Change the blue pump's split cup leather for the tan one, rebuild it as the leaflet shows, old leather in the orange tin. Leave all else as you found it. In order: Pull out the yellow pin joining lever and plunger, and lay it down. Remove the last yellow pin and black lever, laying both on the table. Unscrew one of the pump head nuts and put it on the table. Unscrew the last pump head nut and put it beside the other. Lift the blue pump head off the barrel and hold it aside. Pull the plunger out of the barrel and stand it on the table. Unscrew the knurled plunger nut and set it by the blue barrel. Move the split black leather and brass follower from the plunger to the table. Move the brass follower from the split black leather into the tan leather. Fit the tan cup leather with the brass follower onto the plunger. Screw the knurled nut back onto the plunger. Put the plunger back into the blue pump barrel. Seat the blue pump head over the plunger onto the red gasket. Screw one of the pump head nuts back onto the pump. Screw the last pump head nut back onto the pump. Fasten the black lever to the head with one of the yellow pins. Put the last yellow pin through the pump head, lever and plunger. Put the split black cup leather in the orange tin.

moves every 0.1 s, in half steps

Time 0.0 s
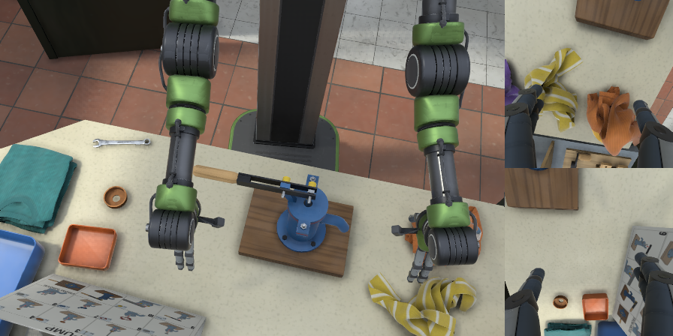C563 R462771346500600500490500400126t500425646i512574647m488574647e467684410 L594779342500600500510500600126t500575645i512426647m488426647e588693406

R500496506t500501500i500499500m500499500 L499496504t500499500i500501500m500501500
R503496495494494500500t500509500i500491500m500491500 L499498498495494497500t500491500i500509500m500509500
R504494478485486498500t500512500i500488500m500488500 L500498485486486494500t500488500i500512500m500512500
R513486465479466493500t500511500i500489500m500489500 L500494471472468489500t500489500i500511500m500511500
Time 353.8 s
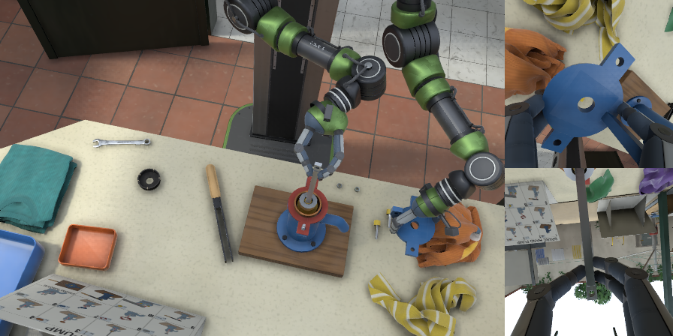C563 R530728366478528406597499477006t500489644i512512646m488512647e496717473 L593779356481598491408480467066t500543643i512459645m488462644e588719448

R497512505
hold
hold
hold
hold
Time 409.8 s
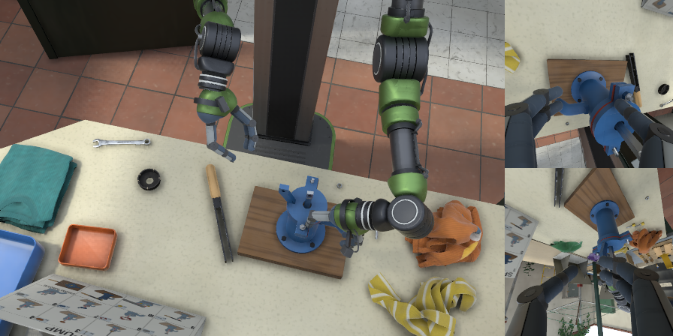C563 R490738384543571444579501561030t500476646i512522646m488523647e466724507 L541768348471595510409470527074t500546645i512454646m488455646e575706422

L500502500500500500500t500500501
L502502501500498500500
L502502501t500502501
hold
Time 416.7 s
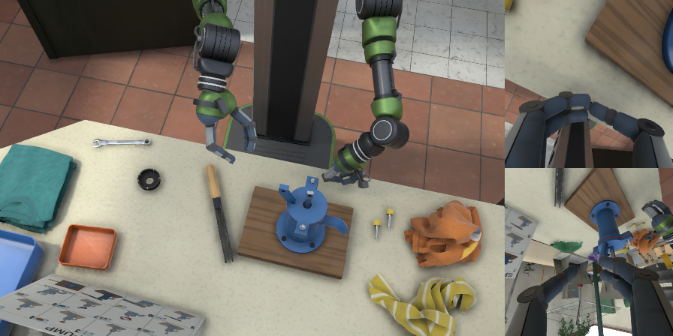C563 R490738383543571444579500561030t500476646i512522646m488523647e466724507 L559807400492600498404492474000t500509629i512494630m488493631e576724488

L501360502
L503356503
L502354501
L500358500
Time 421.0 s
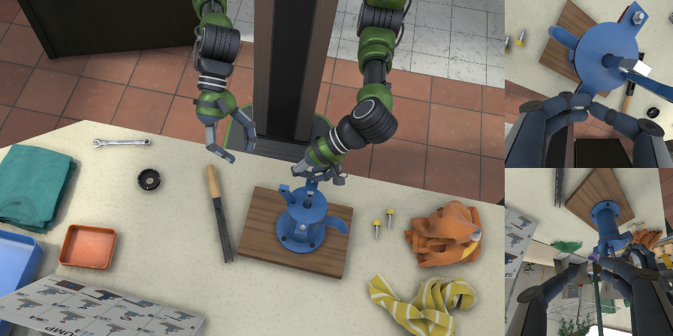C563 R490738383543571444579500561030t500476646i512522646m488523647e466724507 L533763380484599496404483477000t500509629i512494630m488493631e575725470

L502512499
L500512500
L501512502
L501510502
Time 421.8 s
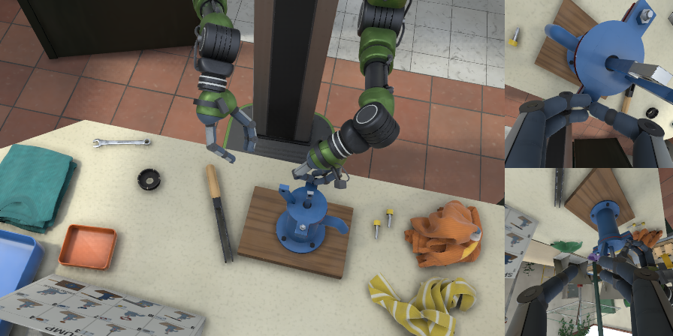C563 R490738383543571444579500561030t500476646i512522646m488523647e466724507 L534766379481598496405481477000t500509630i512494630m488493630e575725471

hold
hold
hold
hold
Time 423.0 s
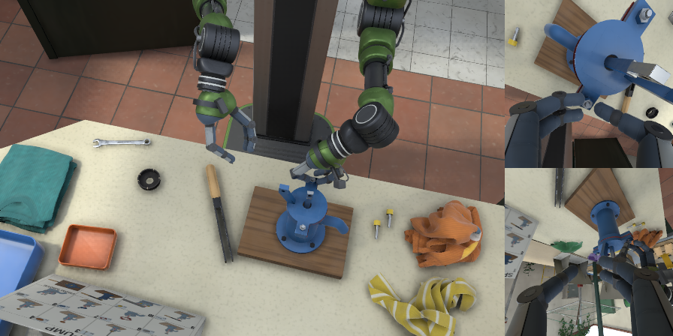C563 R490738383543571444579500561030t500476646i512522646m488523647e466724507 L533766380481598496405481477013t500516630i512486631m488486630e575725471

hold
Lt500502500i500498500m500497500
L501492504t500511500i500490500m500489500
L501482504t500519503i500481503m500481503
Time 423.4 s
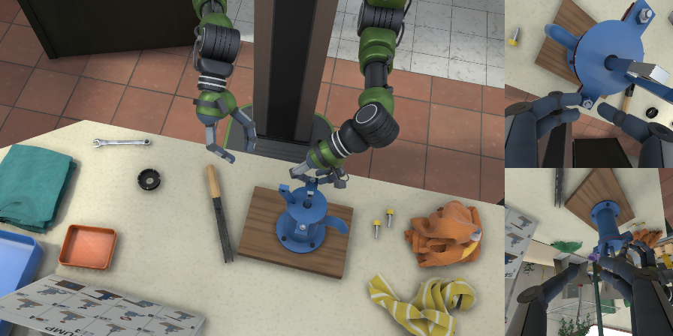C563 R490738383543571444579500561030t500476646i512522646m488523647e466724507 L533765380481598496405481477026t500522630i512480631m488479631e575725471

L503478503t500524513i500475514m500476514
L505482503499500502500t500519514i500479515m500479515
L507488504499500504500
L510494505498500507500t500506505i500495504m500495504
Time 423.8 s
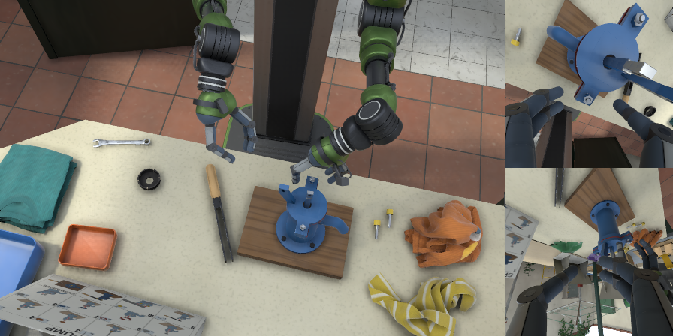C563 R490738383543571444579500561030t500476646i512522646m488523647e466724507 L534763380480598495405480477072t500545644i512455646m488455646e575725471

L512496505498500507500
L512498505498500507500
L512498505498500507500
L512498505
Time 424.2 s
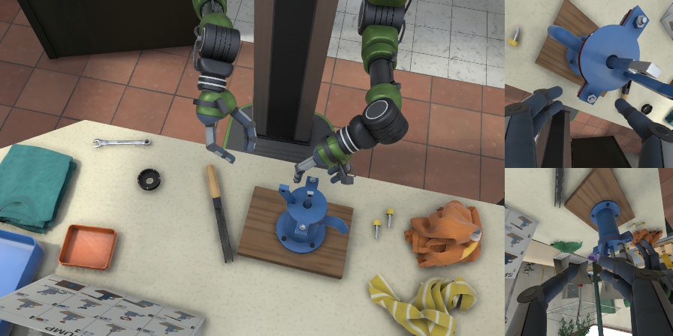C563 R490738383543571444579500561030t500476646i512522646m488523647e466724507 L536763380476597494406476478076t500547646i512454647m488454646e576725472

L512498505498500507500
L512496505
L510498505498500507500
L510498505498500507500
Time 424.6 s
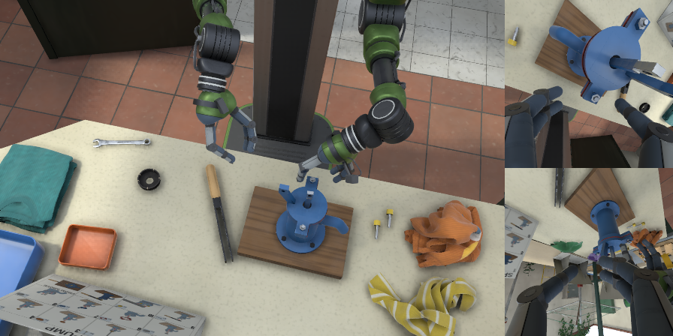C563 R490738383543571444579500561030t500476646i512522646m488523647e466724507 L537762381473596493406472478076t500547646i512454647m488454646e576725474

L510500505
L510502505500500506500
L509508504
L507512504
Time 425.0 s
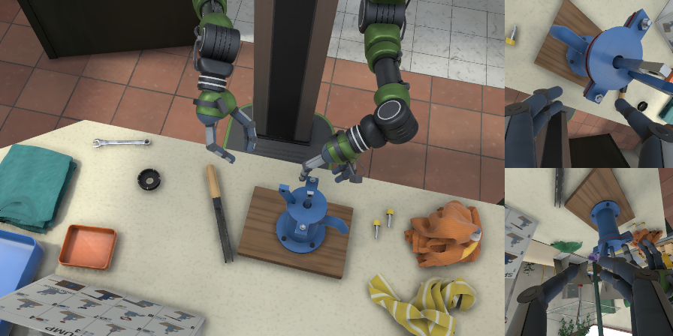C563 R490738383543571444579500561030t500476646i512522646m488523647e466724507 L539763381470595493407469478076t500547646i512454647m488454646e576725475

L507518504
L506522505
L505524503
L503524503
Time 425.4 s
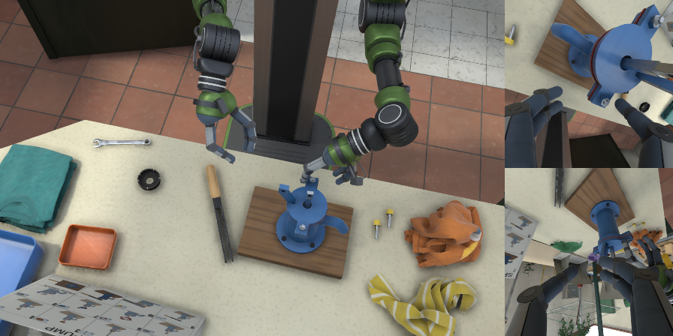C563 R490738383543571444579500561030t500476646i512522646m488523647e466724507 L540766381470595493407469478076t500547646i512454647m488454646e576725475

L503516503
hold
hold
L501500502
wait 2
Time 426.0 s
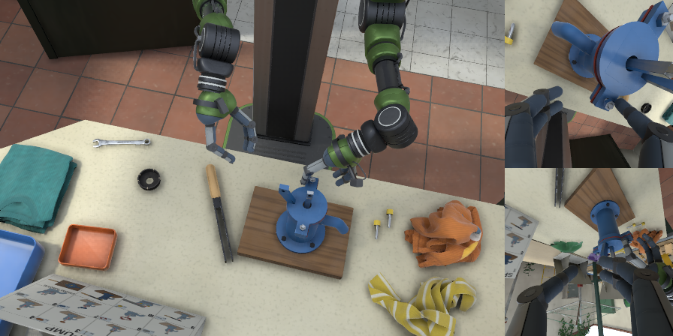C563 R490738383543571444579500561030t500476646i512522646m488523647e466724507 L540768381470595493407469478076t500547646i512454647m488454646e576725476

hold
L504500505
L509500508t500499500
L512500511
L512498513
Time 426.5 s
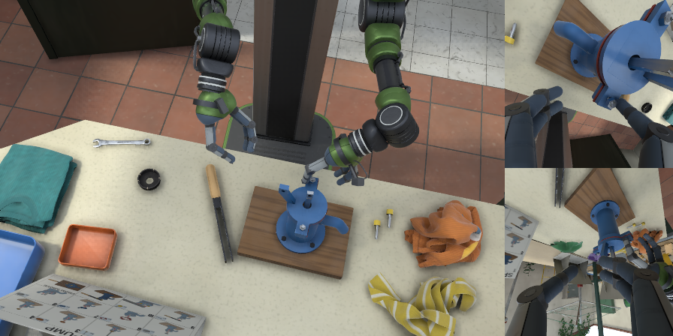C563 R490738383543571444579500561030t500476646i512522646m488523647e466724507 L541768382470595493407469478076t500548646i512454647m488454646e576725476

L512498513
L513500515
L513500515
L513500515t500496499
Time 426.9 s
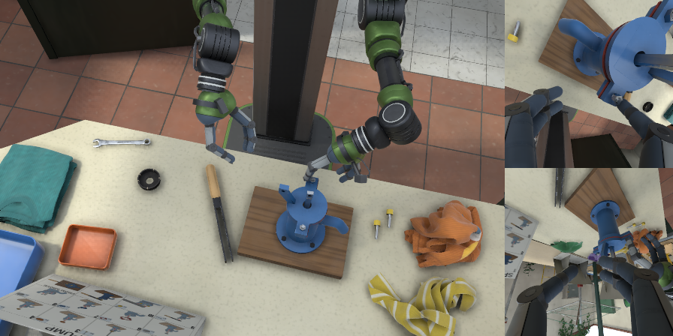C563 R489738383543571444579500561030t500476646i512522646m488523647e466724507 L543768384470595493407469478078t500550646i512454647m488454646e576725478

L514500513
L517500508t500495500
L518498503t500495500
L518498499t500495500
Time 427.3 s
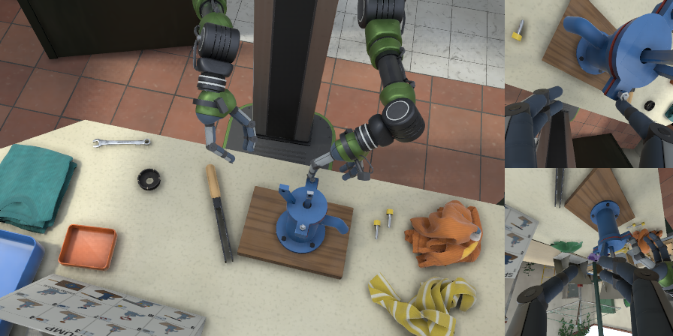C563 R490738384543571444579500561030t500476646i512522646m488523647e466724507 L545768386470595493407469478076t500548645i512454647m488454646e576725479

L517498495t500495500
L514500490
L513500486
L511500482t500497501
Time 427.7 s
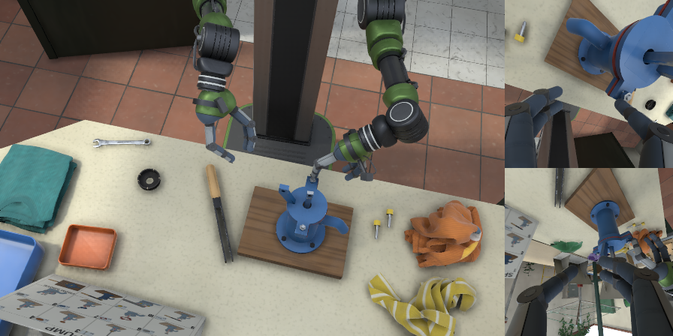C563 R489738384543571444579500561030t500476646i512522646m488523647e466724507 L546768385470595494407469479075t500547645i512454647m488454646e577725478

L510498478
L509498472498496499500
L508500469
L503502497500500500500t500496500
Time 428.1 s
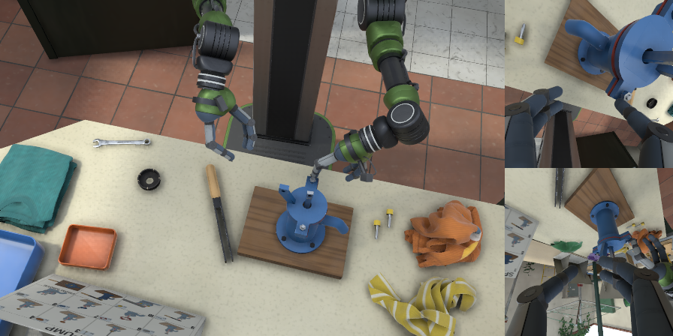C563 R489737385543570444579500561030t500476646i512522646m488523647e466724507 L546768385469595494407469482075t500547646i512454647m488454646e577725477

hold
hold
hold
Lt500499500
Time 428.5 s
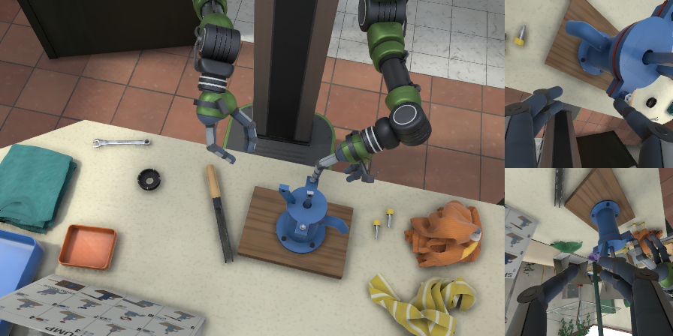C563 R490738383543571444579500561030t500476646i512522646m488523647e466724507 L547768385469595495407468482074t500545645i512454647m488454646e577725477

hold
L499502498501494498500
L500502494501492498500t500500501
L503502489501490498500
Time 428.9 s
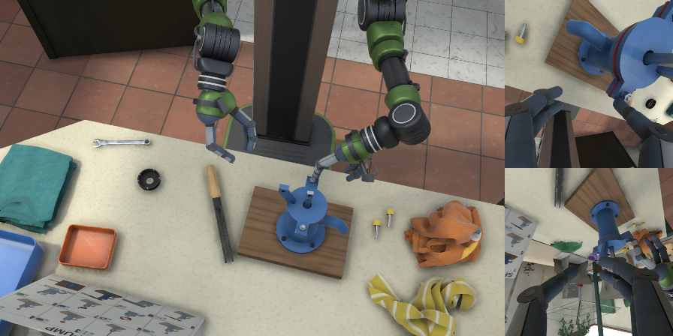C563 R490738384543571444579500561030t500476646i512522646m488523647e466724507 L547768385469595494407468480073t500545646i512454647m488454646e577725477

L504502484499490496500t500501500
L505502480499490496500
L501502475t500502500
L498504478t500504500
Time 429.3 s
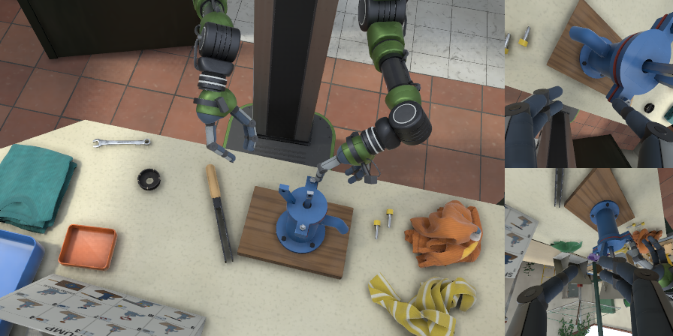C563 R490738384543571444579500561030t500476646i512522646m488523647e466724507 L548768383470595493408469477071t500543645i512454647m488454646e577725477

L493504481t500505500
L490504486t500506500
L486504487t500507500
L481504491t500508500
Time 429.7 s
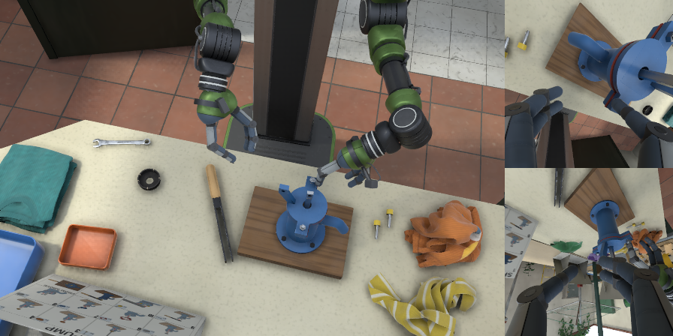C563 R490738384543571444579500561030t500476646i512522646m488523647e466724507 L547768380470595492408469476071t500543645i512454647m488454646e577725475

L478504496t500509500
L478502502t500508500
L479502508
L482500511
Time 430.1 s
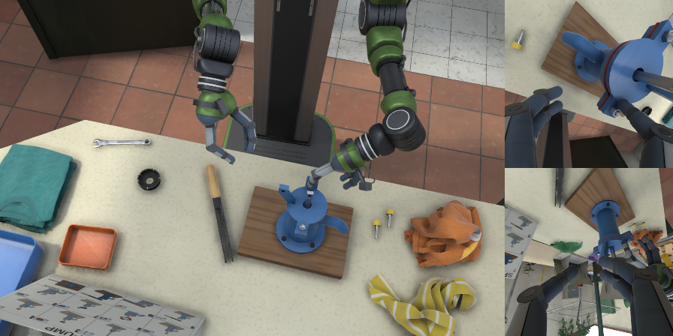C563 R490738383543571444579500561030t500476646i512522646m488523647e466724507 L544768379471595493408470476080t500551645i512454647m488454646e577725474

L487498514
L489498514t500499501
L492500515t500498501
L496500516t500497501
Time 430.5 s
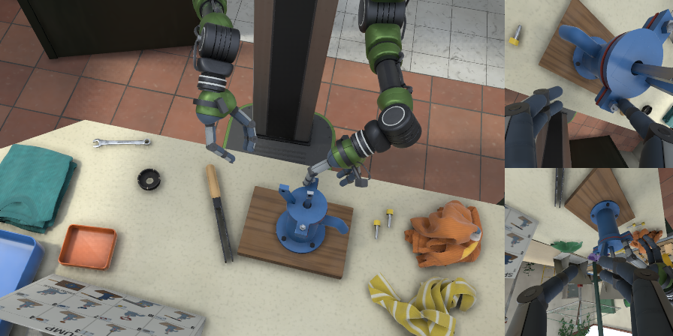C563 R490738383543571444579500561030t500476646i512522646m488523647e466724507 L542768381471595493408470476080t500552646i512454647m488454646e576725476

L499500517t500496500
L501500518t500495500
L505500517t500494500
L509500516t500494500
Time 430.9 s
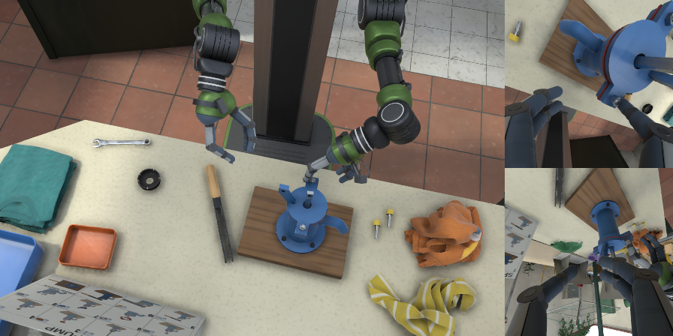C563 R489738383543571444579500561030t500476646i512522646m488523647e466724507 L542768384471595493408470476079t500550646i512454647m488454646e576725478

L512500513t500494500
L515500510t500493500
L516500506t500493500
L519500501t500492500
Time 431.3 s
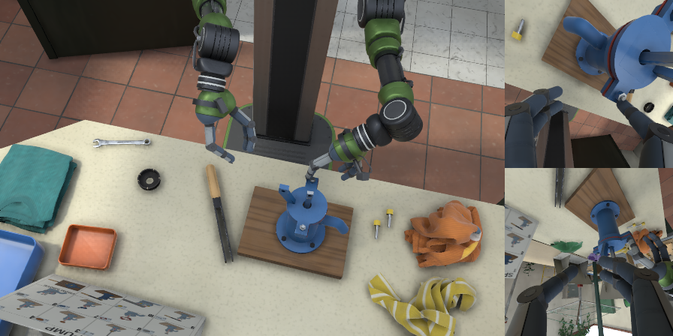C563 R489738384543571444579500561030t500476646i512522646m488523647e466724507 L544768385471595493408470477078t500550646i512454647m488454646e577725480

L520500496t500492500
L521500492t500491500
L517500487
L513500482
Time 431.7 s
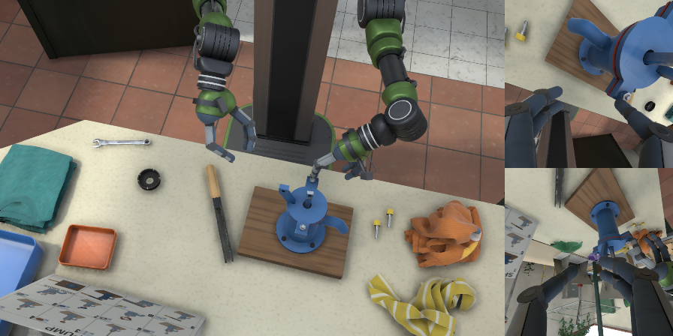C563 R489738384543571444579500561030t500476646i512522646m488523647e466724507 L546768386470595493407469478075t500546645i512454647m488454646e577725479

L512500478
L511500474
L509500468
L501502498500500500500
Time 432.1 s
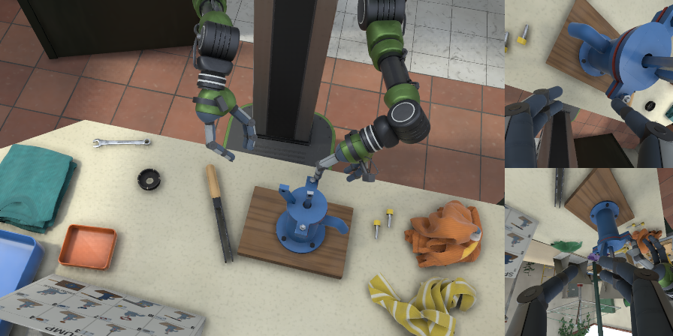C563 R490738384543571444579500561030t500476646i512522646m488523647e466724507 L547768383470595493407469478069t500541645i512454647m488454646e577725477

Lt500499500
Lt500502500
Lt500503500
Lt500504500
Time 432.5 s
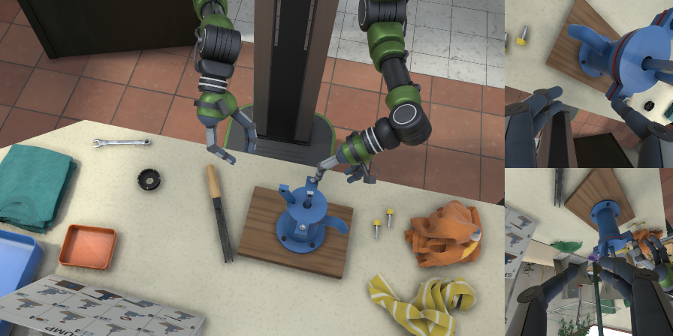C563 R490738383543571444579500561030t500476646i512522646m488523647e466724507 L547768384469595494408468479071t500542645i512454647m488454646e577725478

Lt500504501
Lt500505501
L497504497
L497504490501500498500t500506500
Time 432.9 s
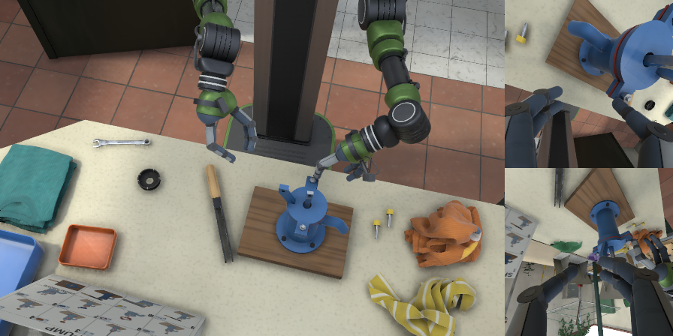C563 R490738384543571444579500561030t500476646i512522646m488523647e466724507 L547768385469595494407469479072t500543645i512454647m488454646e577725478

L498504486499498498500t500506500
L499504482t500507500
L494504481
L490504480t500508500
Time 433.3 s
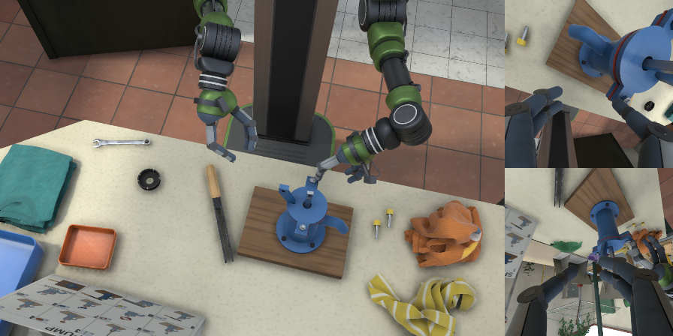C563 R490738384543571444579501561030t500476646i512522646m488523647e466724507 L548768383469595493408468479071t500542645i512454647m488454646e577725476

L486504481t500509500
L481504485501498496500t500511500
L477504486t500513500
L474504491t500515500
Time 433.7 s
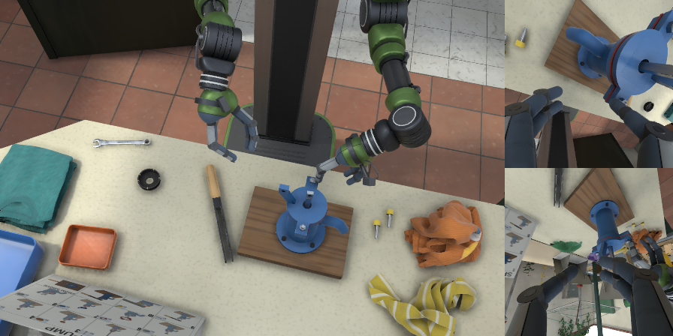C563 R491738384543571444579501561030t500476646i512522646m488523647e466724507 L547768382469595494407468479067t500538645i512454647m488454646e577725475

L495500497500500500500t500518500
Lt500521500
Lt500523500
L493500498t500523499
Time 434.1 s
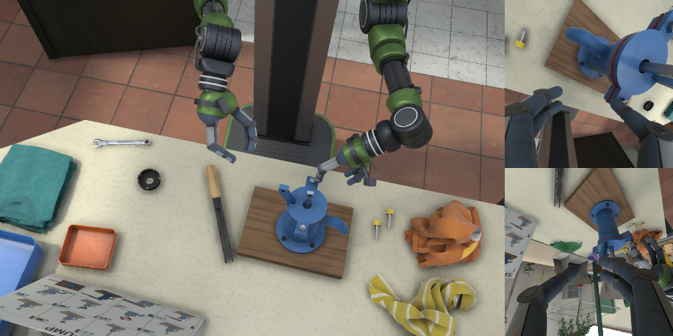C563 R490738383543571444579500561030t500476646i512522646m488523647e466724507 L547768382468595494408468480069t500540646i512454647m488454646e577725475

Lt500523499
Lt500524498
Lt500524498
L486500494t500525497
L485500490499498496500t500525497
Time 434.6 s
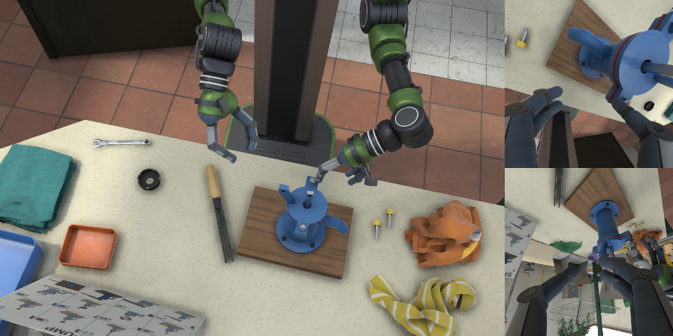C563 R490738384543571444579501561030t500476646i512522646m488523647e466724507 L548768382469595494408468479071t500543646i512454647m488454646e577725475

L483500484499496496500t500526497
L480500481t500526496
L477502479499496496500t500527496
L473502479t500528496
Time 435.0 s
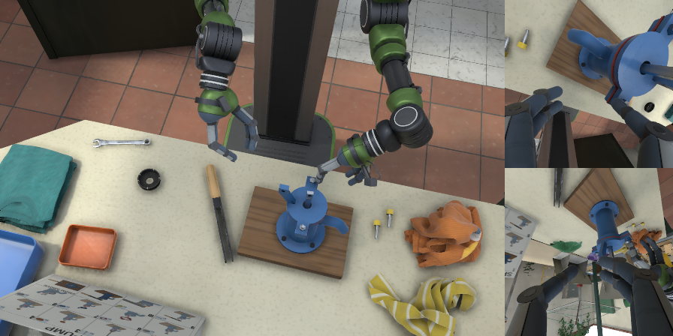C563 R491737384543571444579501561030t500476646i512522646m488523647e466724507 L548768382470595493407469479070t500541646i512454647m488454646e577725474

L470502482t500530496
L466502489t500532495
L464504504t500529495
L478498511t500494501
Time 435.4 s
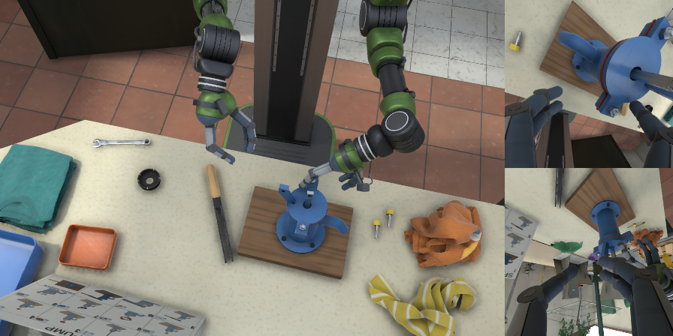C563 R489738383543571444579500561030t500476646i512522646m488523647e466724507 L543768379471595493407470478099t500570642i512454647m488454646e576725473

L490496515t500480504
L497498518t500478504
L498498515t500486501
L499500513t500493500
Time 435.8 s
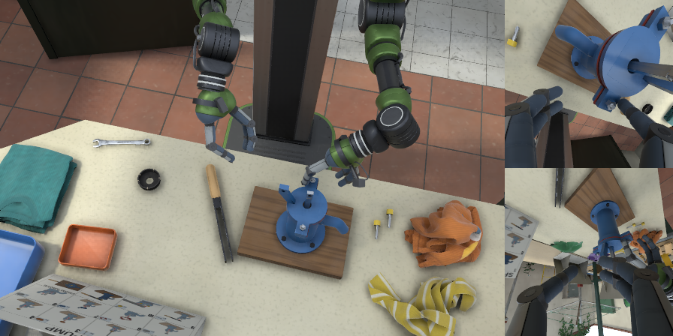C563 R490738384543571444579500561030t500476646i512522646m488523647e466724507 L542768381471595493407470478078t500550646i512454647m488454646e576725475

L498500513
L501500516
L503500518
L509498518t500497500
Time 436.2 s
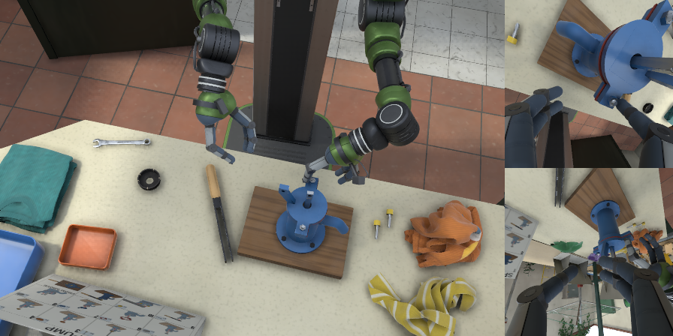C563 R489738383543571444579500561030t500476646i512522646m488523647e466724507 L542768383471595493407470478077t500548645i512454647m488454646e577725477

L512498513
L515500510
L516500504
L516500499
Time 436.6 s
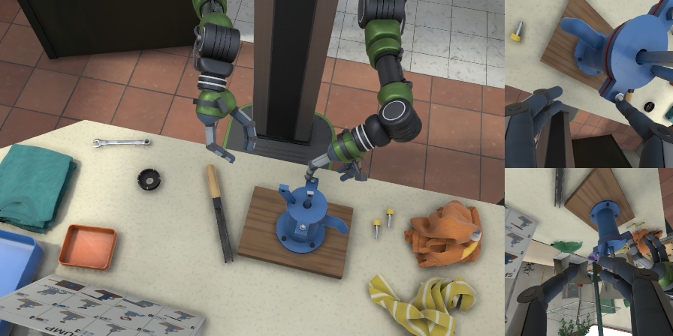C563 R490738384543571444579500561030t500476646i512522646m488523647e466724507 L543768385471595493407470478077t500549645i512454647m488454646e577725479

L518498497t500496501
L517498493t500495501
L517498487t500493501
L516500483
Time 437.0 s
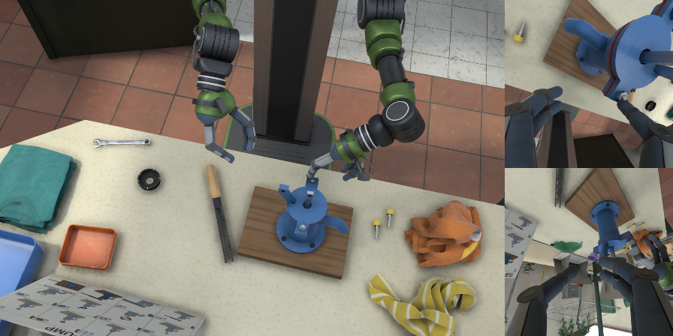C563 R489738384543571444579500561030t500476646i512522646m488523647e466724507 L545768385471595493407470479079t500550646i512454647m488454646e577725478

L512500478t500491500
L511500472
L506500469
L501502498500500500500
